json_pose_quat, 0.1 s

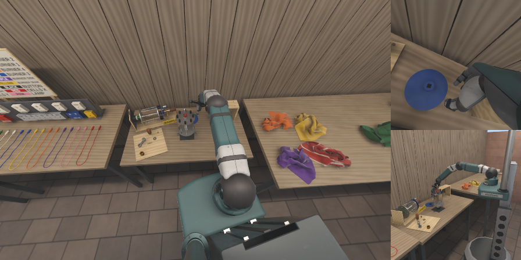R 755 -73 86, -17 26 -95, 86 -43 -27, 26, tips 15 19 124, 15 76 126, 7 43 74. Camera 10 154 926, 56 -15 -82, -26 -96 0
{"arm": {"position": [0.755, -0.073, 0.086], "rotation": [0.155, -0.846, -0.509, 0.006], "gripper": 0.026, "thumb": [0.015, 0.019, 0.124], "index": [0.015, 0.076, 0.126], "middle": [0.007, 0.043, 0.074]}}

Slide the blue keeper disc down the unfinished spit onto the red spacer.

{"arm": {"position": [0.759, -0.067, 0.079], "rotation": [0.155, -0.844, -0.513, 0.006], "middle": [0.007, 0.043, 0.073]}}
